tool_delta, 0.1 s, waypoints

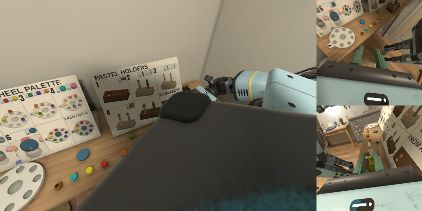R 134 420 398, -85 24 -46, -47 1 88, 25. L -448 298 -125, 39 63 67, 87 -2 -49, 34. Base. Head -54 46. Camera 547, 0 72 70, 100 0 0

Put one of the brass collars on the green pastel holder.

R513502490500499500500 L501499500500501501500 B500501500 E503500
